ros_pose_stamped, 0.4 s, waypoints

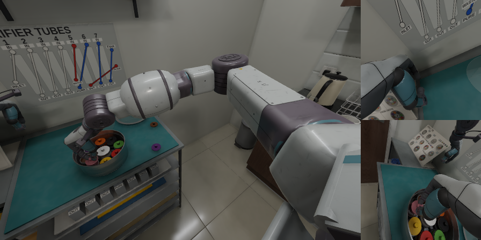R 705 1 949, 0 1 -100, 77 63 0, 1, tips 21 42 153, 24 71 155, 9 56 78. L 1033 187 998, 0 -1 -100, -100 -7 0, 15, tips 24 -33 133, 26 -83 135, 8 -54 93. Base. Camera 197 -55 1418, 60 -50 -62, -64 -77 0
right_pose: {position: {x: 0.7049, y: 0.0011, z: 0.9492}, orientation: {x: -0.429, y: -0.903, z: -0.003, w: 0.004}}
right_gripper: {position: 0.0009}
right_thumb: {thumb_x: 0.0212, thumb_y: 0.0422, thumb_z: 0.1528}
right_index: {index_x: 0.0242, index_y: 0.0708, index_z: 0.1551}
right_middle: {middle_x: 0.0087, middle_y: 0.0560, middle_z: 0.0785}
left_pose: {position: {x: 1.0332, y: 0.1874, z: 0.9983}, orientation: {x: 0.731, y: -0.682, z: 0.001, w: 0.002}}
left_gripper: {position: 0.0153}
left_thumb: {thumb_x: 0.0240, thumb_y: -0.0332, thumb_z: 0.1332}
left_index: {index_x: 0.0256, index_y: -0.0833, index_z: 0.1351}
left_middle: {middle_x: 0.0084, middle_y: -0.0544, middle_z: 0.0933}
base: {forward: 0.0000, left: 0.0000, turn_left: 0.000}

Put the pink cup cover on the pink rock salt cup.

right_pose: {position: {x: 0.7057, y: 0.0041, z: 0.9430}, orientation: {x: -0.429, y: -0.904, z: -0.003, w: 0.004}}
right_gripper: {position: 0.0002}
right_thumb: {thumb_x: 0.0224, thumb_y: 0.0540, thumb_z: 0.1492}
right_index: {index_x: 0.0261, index_y: 0.0585, index_z: 0.1511}
right_middle: {middle_x: 0.0087, middle_y: 0.0560, middle_z: 0.0783}
left_pose: {position: {x: 1.0334, y: 0.1875, z: 0.9979}, orientation: {x: 0.731, y: -0.682, z: 0.001, w: 0.002}}
left_gripper: {position: 0.0152}
left_thumb: {thumb_x: 0.0239, thumb_y: -0.0334, thumb_z: 0.1332}
left_index: {index_x: 0.0257, index_y: -0.0833, index_z: 0.1351}
left_middle: {middle_x: 0.0084, middle_y: -0.0545, middle_z: 0.0928}
base: {forward: 0.0001, left: 0.0001, turn_left: 0.000}
